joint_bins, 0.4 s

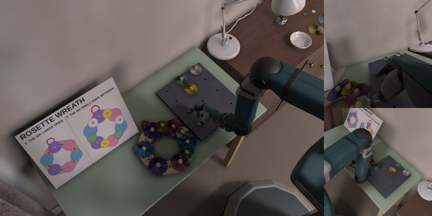R joints -16 86 101 -68 66, 571 187 873, 41 69 -60, 86 -51 0, 27, tips 15 18 124, 15 75 125, 6 44 73. Torso joints 872. Base. Camera 117 671 2132, 40 -28 -87, -59 -81 -1

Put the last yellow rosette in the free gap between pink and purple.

155 131 97 156 129 71 128 128 128 128 128 128 128 128 128 128 128 128 128
